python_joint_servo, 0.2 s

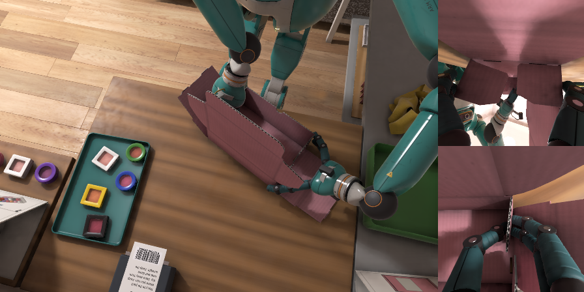R joints 133 11 -126 98 -101 48 42, 473 47 33, 45 -8 -89, -19 -98 -1, 0, tips 0 -9 145, 12 7 146, -12 4 146. L joints 71 66 -73 61 -31 82 -23, 484 270 36, -24 -80 -55, 96 -27 -3, 126, tips 0 92 135, 12 -91 136, -12 -95 133. Torso joints 441. Base. Camera 822 241 817, -34 -19 -92, -46 89 -1
right.servo_j([2.328, 0.195, -2.200, 1.717, -1.771, 0.830, 0.726])
right.gripper.move(0.000)
right.move_thumb(0.000, -0.009, 0.145)
right.move_index(0.012, 0.007, 0.146)
right.move_middle(-0.012, 0.004, 0.146)
left.servo_j([1.231, 1.152, -1.282, 1.062, -0.540, 1.429, -0.402])
left.gripper.move(0.126)
left.move_thumb(0.000, 0.092, 0.135)
left.move_index(0.012, -0.091, 0.136)
left.move_middle(-0.012, -0.095, 0.133)
torso.move(0.441)
base.move(0.000, 0.000, 0.000)

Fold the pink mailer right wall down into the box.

right.servo_j([2.317, 0.194, -2.202, 1.710, -1.767, 0.821, 0.714])
right.move_thumb(0.000, 0.012, 0.133)
right.move_index(0.012, -0.010, 0.139)
right.move_middle(-0.012, -0.014, 0.137)
left.servo_j([1.237, 1.140, -1.282, 1.037, -0.542, 1.438, -0.404])
left.move_thumb(0.000, 0.088, 0.136)
left.move_index(0.012, -0.091, 0.137)
left.move_middle(-0.012, -0.091, 0.136)
